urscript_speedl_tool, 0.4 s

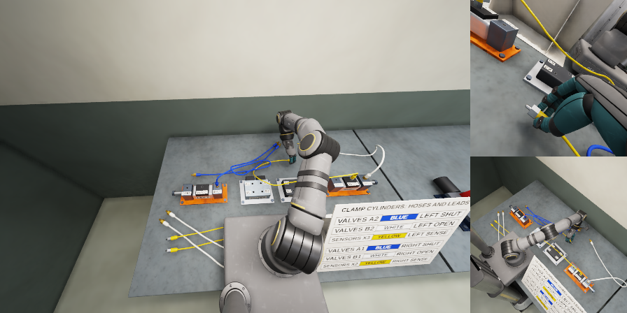R 284 651 448, 24 97 -11, -3 -10 -99, 9, tips 13 25 105, 19 47 105, 5 46 105. Base. Camera 1543, 0 81 59, 100 0 0

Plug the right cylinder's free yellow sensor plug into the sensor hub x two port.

speedl(in_tool([0.110, 0.061, -0.083, 0.20, -0.32, -0.95]), a=5)
rq_move(255)
set_thumb([0.002, 0.005, -0.003])
set_index([0.001, -0.002, -0.002])
set_middle([0.000, 0.000, 0.000])
set_base([0.000, 0.000, 0.000])
